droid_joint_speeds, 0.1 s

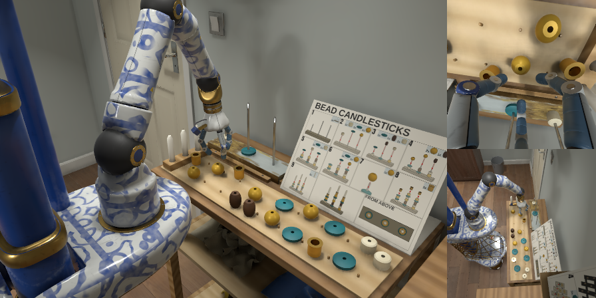R joints -17 30 5 113 -14 35 -33, 471 138 88, 7 -7 -99, 40 92 -3, 56, tips 0 -36 146, 32 18 147, -31 18 146. Torso joints 502. Base. Camera -252 -702 688, 58 66 -47, 74 -67 -4

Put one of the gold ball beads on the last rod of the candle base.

[0.35, 0.03, 0.20, 0.10, 0.29, -0.01, -0.31, 0.61, 0.000, 0.000, 0.000, 0.000, 0.000, 0.000, 0.000, 0.000, 0.000, 0.000, 0.000, 0.000, 0.00]
